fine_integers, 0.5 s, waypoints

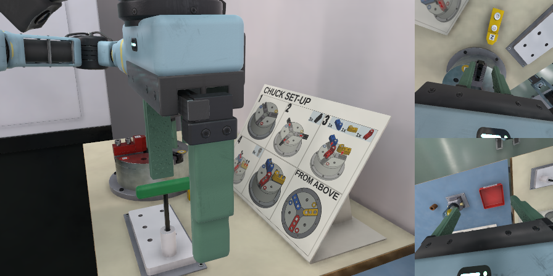R 312 -387 300, 0 0 -100, 0 100 0, 110. L 471 178 145, 1 -1 -100, -86 -51 -1, 37. Base. Camera 255 -598 413, 34 89 -31, 93 -36 -2
31199,-38738,29982,11,-31415,-13,11000,47090,17774,14541,-27278,15560,-214,3685,0,0,0

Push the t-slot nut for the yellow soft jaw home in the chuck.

31262,-38776,30070,10,-31425,5,11000,45786,21063,13941,-27284,15554,-11,3685,1,-40,5
